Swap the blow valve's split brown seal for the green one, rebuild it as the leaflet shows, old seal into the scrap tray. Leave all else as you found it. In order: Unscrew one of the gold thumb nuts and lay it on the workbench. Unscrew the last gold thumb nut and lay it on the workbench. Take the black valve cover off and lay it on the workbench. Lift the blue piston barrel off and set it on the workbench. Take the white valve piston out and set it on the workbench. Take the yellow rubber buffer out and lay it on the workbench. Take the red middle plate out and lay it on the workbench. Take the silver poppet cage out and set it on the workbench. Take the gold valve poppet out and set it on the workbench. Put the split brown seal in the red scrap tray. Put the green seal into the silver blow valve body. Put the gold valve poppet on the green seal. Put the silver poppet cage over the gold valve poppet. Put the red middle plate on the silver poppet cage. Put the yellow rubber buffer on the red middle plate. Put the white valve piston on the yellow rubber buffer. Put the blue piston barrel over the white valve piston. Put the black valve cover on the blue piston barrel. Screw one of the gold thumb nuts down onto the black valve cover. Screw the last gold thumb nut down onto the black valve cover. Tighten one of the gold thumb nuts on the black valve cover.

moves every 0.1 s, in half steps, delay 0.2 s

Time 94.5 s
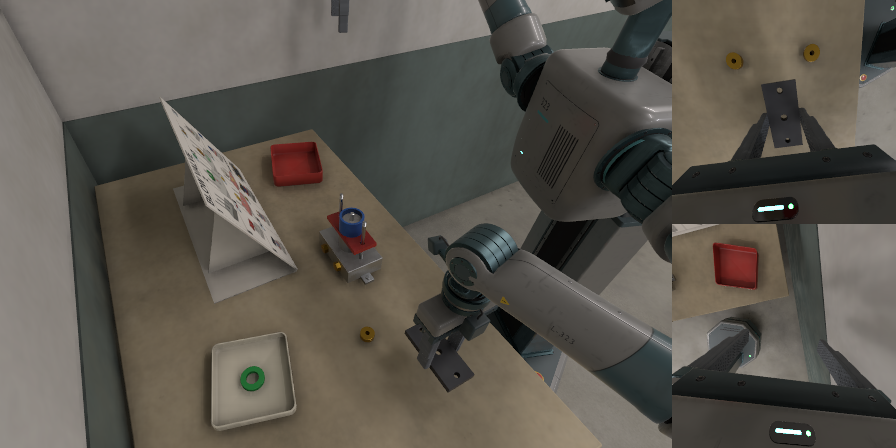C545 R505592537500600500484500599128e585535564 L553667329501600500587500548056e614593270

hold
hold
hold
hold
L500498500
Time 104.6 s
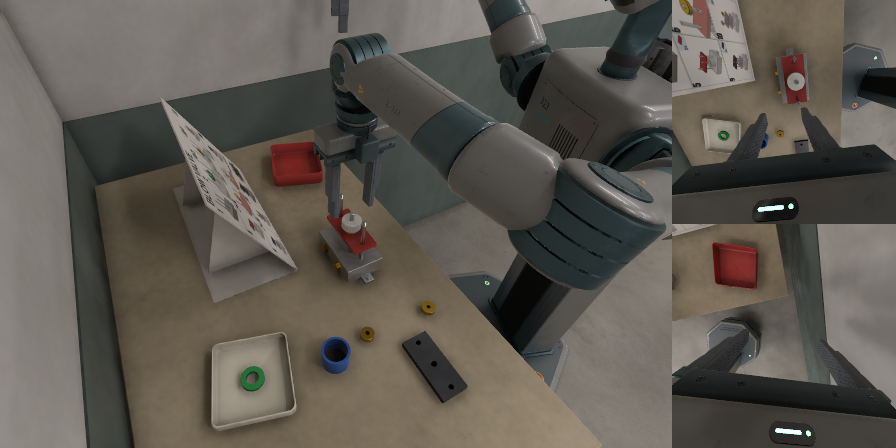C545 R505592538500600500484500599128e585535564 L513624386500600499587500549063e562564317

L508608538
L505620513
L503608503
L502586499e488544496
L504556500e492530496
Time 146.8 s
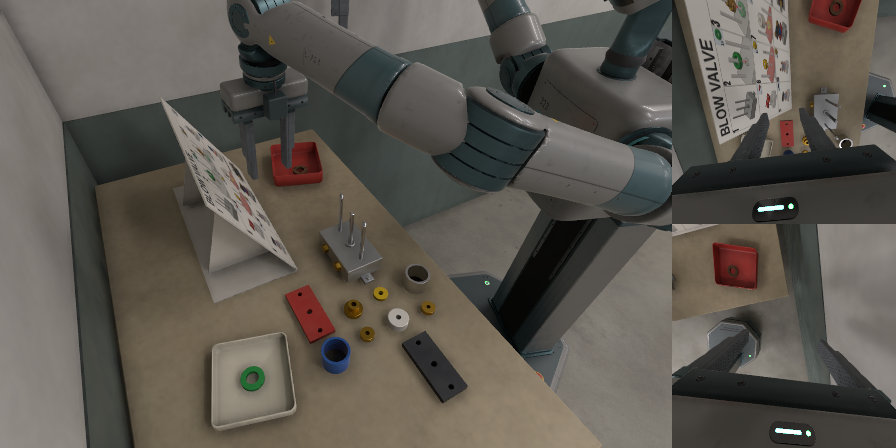C545 R505592538500600500484500599128e585535564 L474610386495600504583502556057e550562343

L492496347497506497500e513510455
L494502346497506497500e513508459
L494508346497504497500
L496522350497504497500
L495540355497504497500
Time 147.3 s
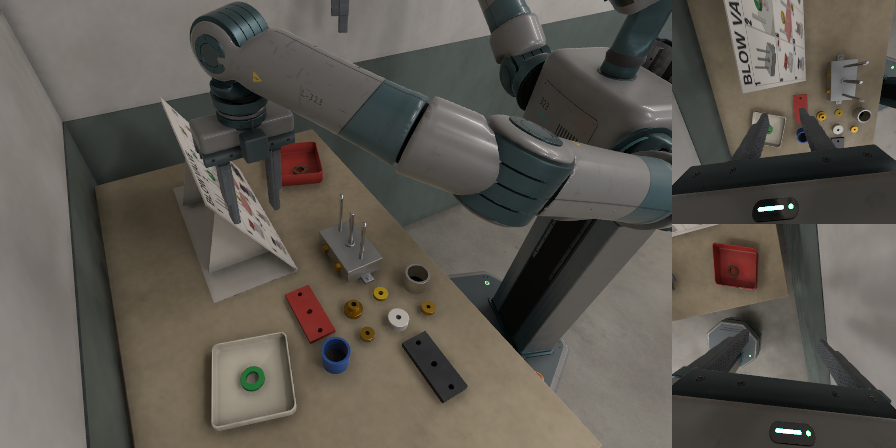C545 R505592538500600500484500599128e585535564 L472610357497600502585501552057e554564332

L495564365497504497500
L495584378497504497500
L496604397e502558465
L498620415497502499500
L499632434498502501500
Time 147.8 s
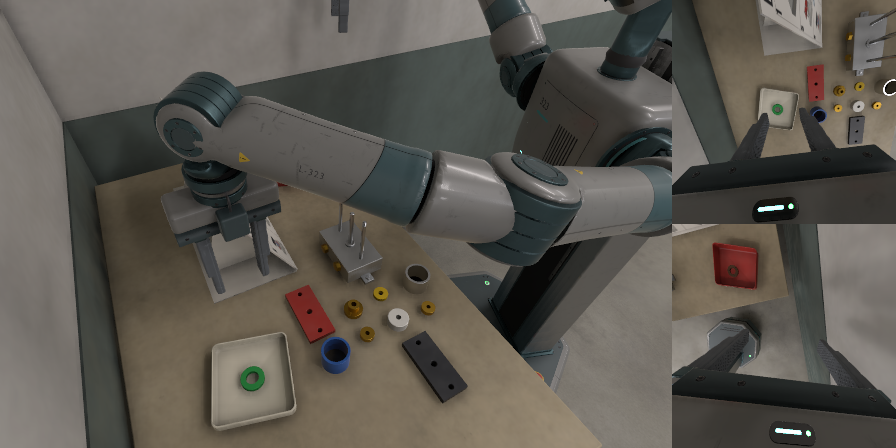C545 R505592538500600500484500599128e585535564 L470623331500600501587500550057e554573324

L501640451498502501500
L501642463
L502640476e497570482
L503622486e494562489
L502598495
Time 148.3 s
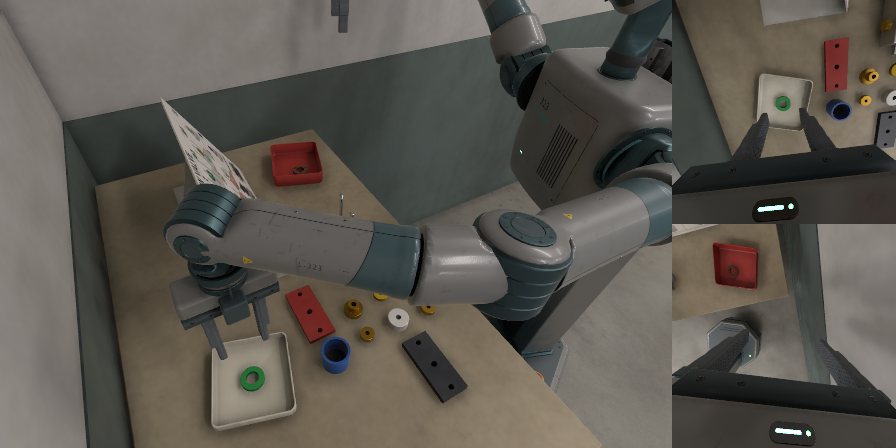C545 R505592537500600500484500599128e585535564 L470650321500600500587500549057e555587316

L504562499
L504534499
hold
hold
hold
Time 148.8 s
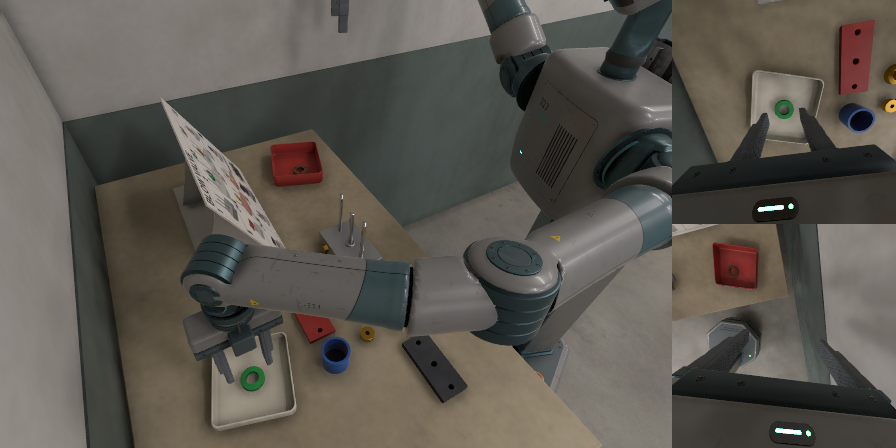C545 R505592538500600500484500599128e585535564 L470663321500600500587500549057e555593315

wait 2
L503520497
L503542497
L503560497
L503560497
L503542497
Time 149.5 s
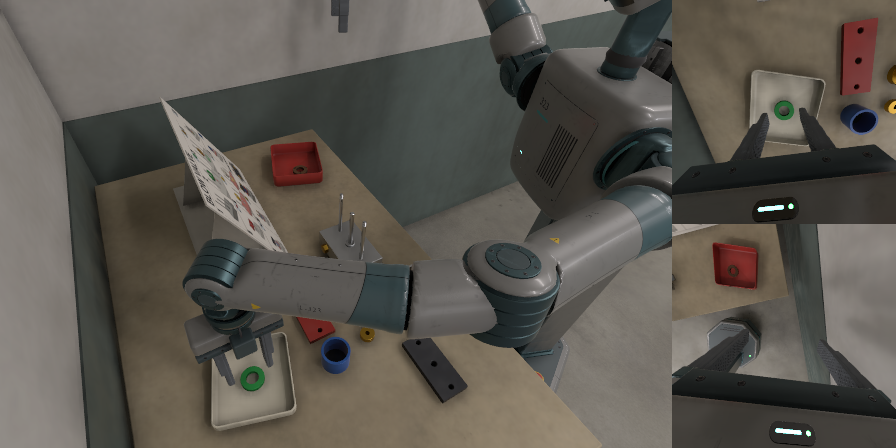C545 R505592538500600500484500599128e585535564 L470666321500600500587500549057e555594315

hold
hold
hold
L503500501
hold
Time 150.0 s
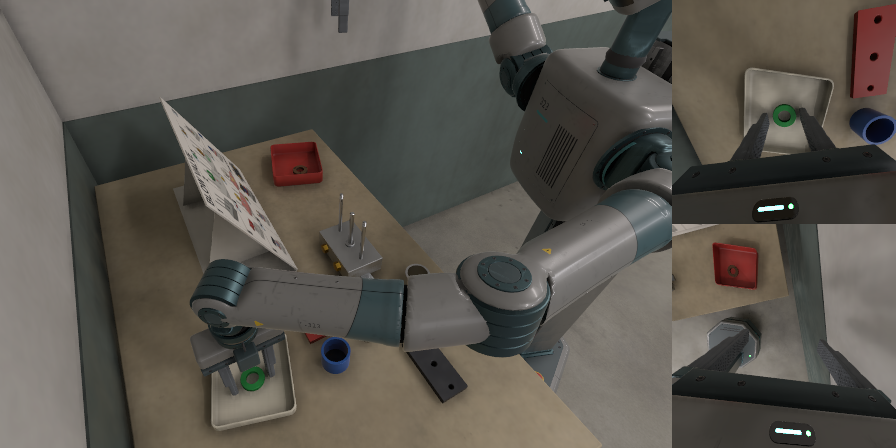C545 R505592538500600500484500599128e585535564 L470674320500600500587500549057e555599314

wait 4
L503498501
hold
hold
L504498499500500500481
hold
hold
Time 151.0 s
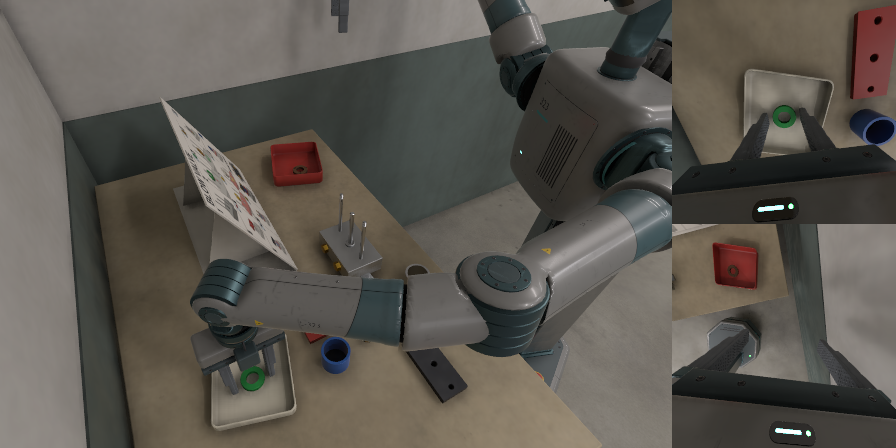C545 R505592538500600500484500599128e585535564 L470674321500600500587500549042e555599315

hold
L502482499
L503454501500500500496
L503416503e497456510
L506382504e498440511
L513362512e500424511
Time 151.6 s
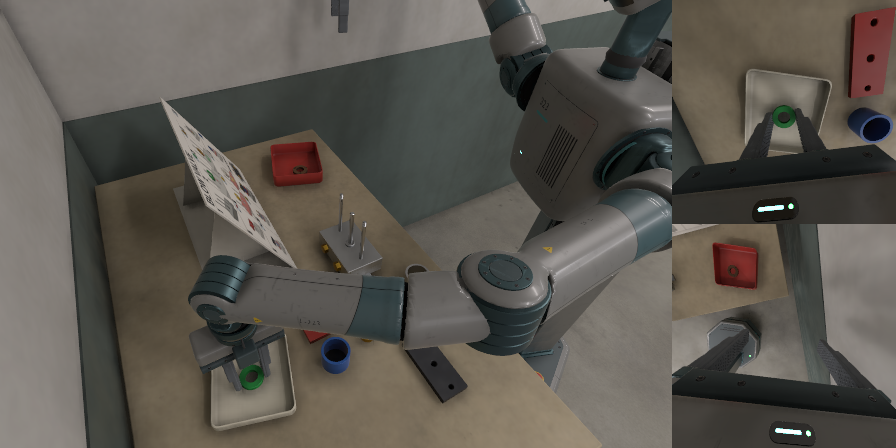C545 R504592537500600500484500599128e585535564 L470669321500600500587500549041e555596315

L520356525
L531360544
L543372563
L554386582
L562402599
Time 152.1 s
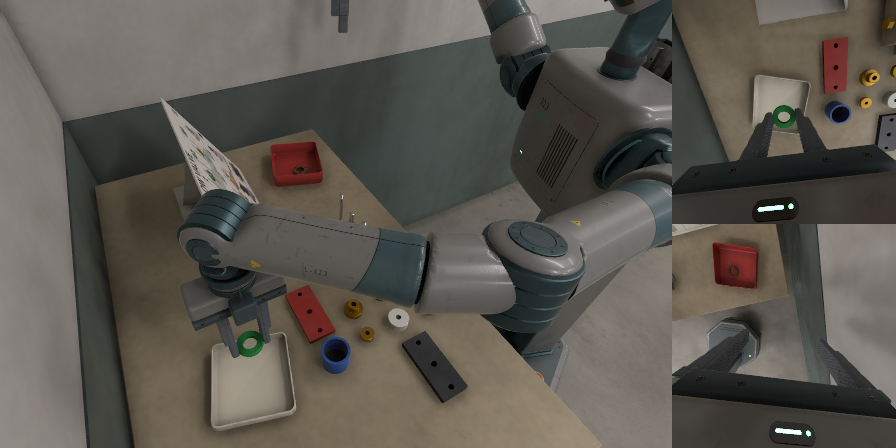C545 R505592538500600500484500599128e585535564 L473643326499600500587501549041e558582313

L569420611e519452495
L574436620e515454501
L578448625e510460505
L580460628e504466511
L580470630e499472515
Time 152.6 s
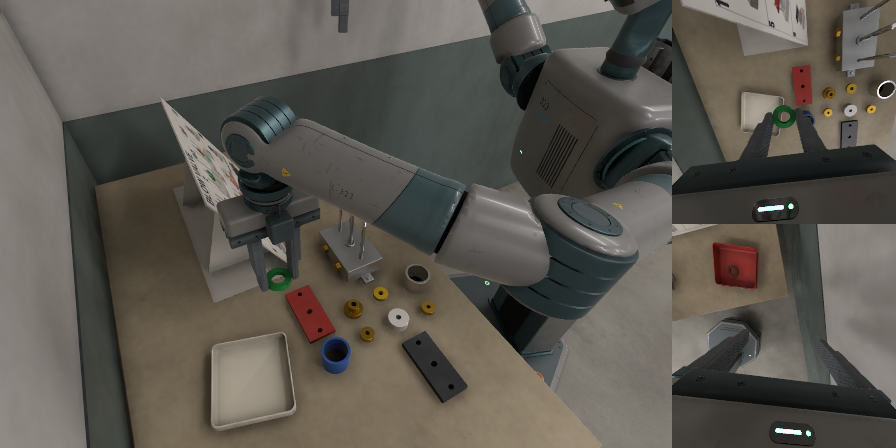C545 R505592538500600500484500599128e585535564 L485627347499600499587501549041e563571311

L581478632e494474524
L583484631e490476529
L584488633e485478535
L584494633e481480541
L582498634e478480549
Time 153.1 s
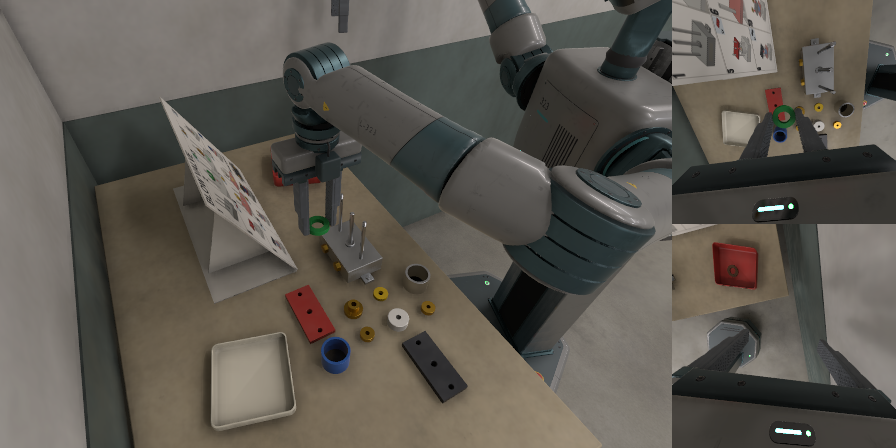C545 R505592538500600500484500599128e585535564 L500622373499600499587501549041e563565315

L574522618e474494546
L558558594e471516536
L540598562e471542519
L523628532e472564504
L511642513e473578497
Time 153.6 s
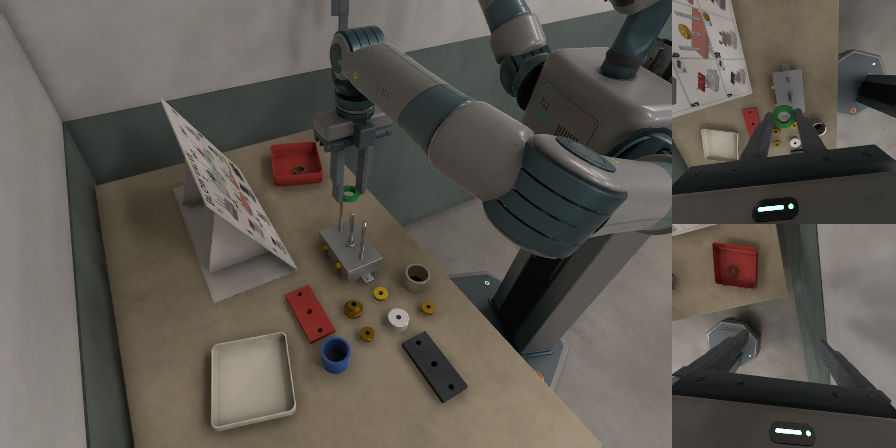C545 R505592538500600500484500599128e585535564 L513629395499600499587501549041e558564322

L506646504e476582494
L504636500e481576494
L504616500
L504584499
L504550499
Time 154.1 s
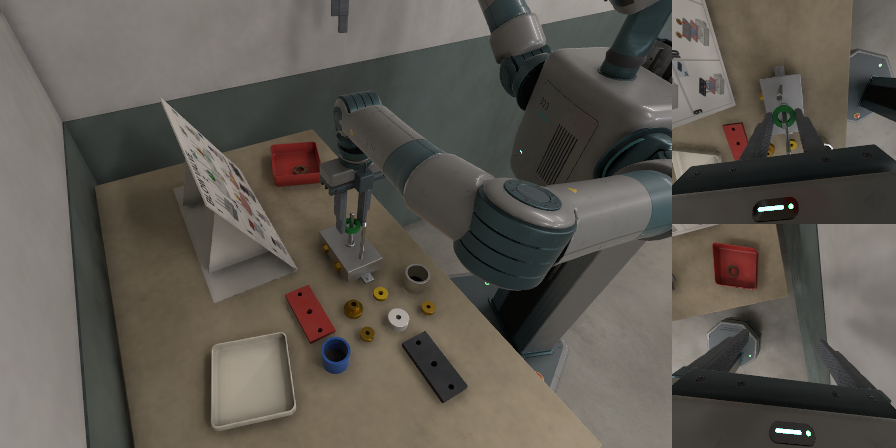C545 R504592538500600500484500599128e585535564 L514656396500600500587500549041e554579322

hold
hold
hold
hold
hold
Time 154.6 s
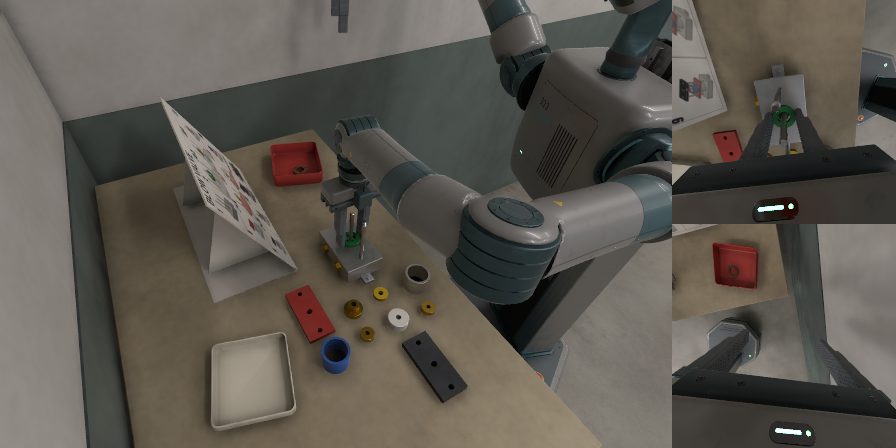C545 R505592538500600500484500599128e585535564 L514662396500600500587500549041e553582321

hold
L501498497
hold
hold
L501502497
L502508499
L502514499
L502518499
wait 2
